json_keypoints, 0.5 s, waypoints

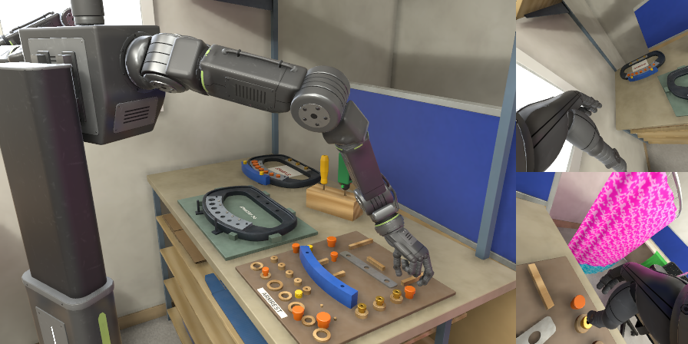R 308 -665 76, 0 0 -100, -13 -99 0, 37, tips 12 15 104, 20 64 105, 5 64 106, -8 34 56, -17 32 50. L 383 400 489, 1 0 -100, -100 0 -1, 81, tips 13 10 103, 18 -89 104, 3 -90 105, -11 -90 102, -24 -88 86. Base. Camera -530 -805 609, 79 52 -33, 54 -84 -2
{"right": {"points": [308.6, -664.9, 195.7, 312.1, -637.4, 75.5, 304.6, -693.6, 75.8], "thumb": [12.4, 14.6, 104.2], "index": [20.0, 64.0, 105.3], "middle": [5.5, 63.8, 105.5], "ring": [-8.4, 33.7, 56.0], "little": [-17.5, 32.4, 50.3]}, "left": {"points": [382.1, 400.2, 608.7, 332.4, 399.9, 488.4, 433.0, 400.0, 488.9], "thumb": [12.7, 10.4, 103.3], "index": [17.7, -89.1, 104.2], "middle": [3.3, -89.5, 105.2], "ring": [-10.5, -90.1, 102.1], "little": [-23.6, -87.9, 85.7]}, "base": [0.0, 0.0, 0.000]}

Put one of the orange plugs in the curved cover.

{"right": {"points": [320.8, -666.4, 155.8, 324.6, -638.3, 35.9, 317.1, -693.8, 35.8], "thumb": [12.3, 14.6, 104.4], "index": [20.2, 63.2, 105.4], "middle": [5.5, 64.0, 105.6], "ring": [-8.5, 34.0, 55.3], "little": [-17.9, 32.6, 50.6]}, "left": {"points": [382.1, 400.4, 608.6, 332.4, 400.0, 488.4, 433.0, 400.0, 488.8]}, "base": [-0.1, -0.1, 0.000]}
